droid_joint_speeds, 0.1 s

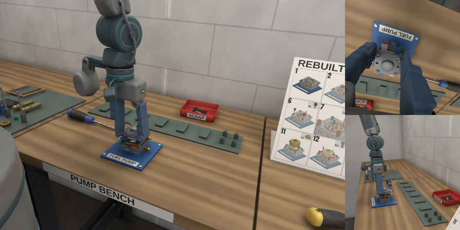R joints 19 31 133 2 15 -19, 396 -122 64, 1 1 -100, 3 100 1, 55. Torso joints 291. Base. Camera -52 -417 372, 85 30 -43, 36 -93 7

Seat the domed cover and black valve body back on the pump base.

[0.00, 0.00, 0.00, 0.00, 0.00, 0.00, 0.48, 0.000, 0.000, 0.000, 0.00]
